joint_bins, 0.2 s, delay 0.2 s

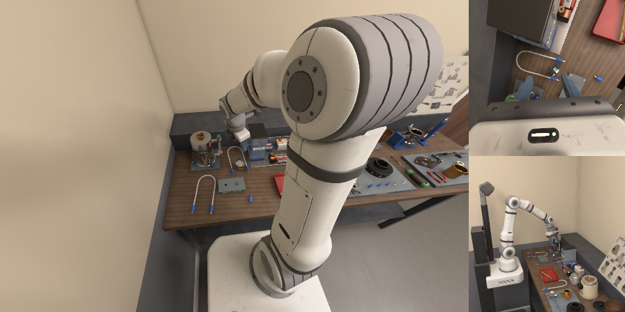R joints -13 6 121 -18 44 -88, 494 53 180, 21 -17 -96, -91 -40 -12, 58. Torso joints 467. Camera 2 140 657, 66 -8 -75, -12 -99 0

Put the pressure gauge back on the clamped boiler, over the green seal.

134 138 127 146 126 132 149 128
